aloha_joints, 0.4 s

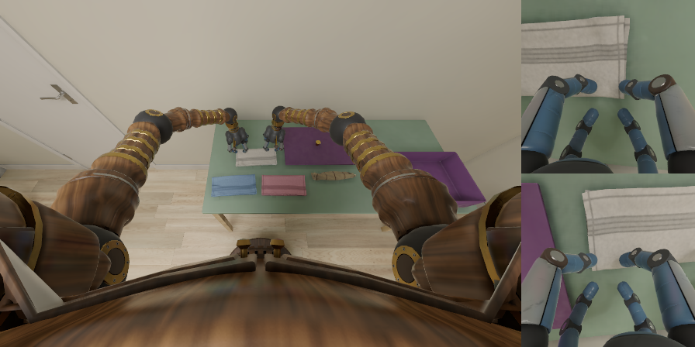R joints 11 68 -113 44 93 -54 -9, 803 -75 850, 2 9 -100, 70 71 8, 55, tips 0 -37 179, 38 0 179, 0 37 179, -37 0 179. L joints 19 70 -118 52 93 -52 -8, 790 137 849, 2 -8 -100, -71 70 -8, 55, tips 0 37 179, 37 0 179, 0 -37 179, -37 0 179. Torso joints 562. Base. Head 0 62. Camera 105 0 1786, 46 0 -89, 0 -100 0
[0.329, 1.218, -2.060, 0.909, 1.630, -0.901, -0.141, 0.28, 0.000, 0.037, 0.179, 0.037, 0.000, 0.179, 0.000, -0.037, 0.179, -0.037, 0.000, 0.179, 0.194, 1.181, -1.979, 0.773, 1.631, -0.937, -0.162, 0.28, 0.000, -0.037, 0.179, 0.038, 0.000, 0.179, 0.000, 0.037, 0.179, -0.037, 0.000, 0.179, 0.562, 0.000, 0.000, 0.000, 0.000, 1.083]

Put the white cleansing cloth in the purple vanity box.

[0.296, 1.201, -2.075, 0.848, 1.668, -0.897, -0.175, 0.28, 0.000, 0.036, 0.179, 0.037, 0.000, 0.179, 0.000, -0.038, 0.179, -0.038, 0.000, 0.179, 0.160, 1.155, -1.971, 0.707, 1.641, -0.938, -0.201, 0.28, 0.000, -0.037, 0.179, 0.037, 0.000, 0.179, 0.000, 0.037, 0.179, -0.038, 0.000, 0.179, 0.560, 0.000, 0.000, 0.000, 0.002, 1.083]
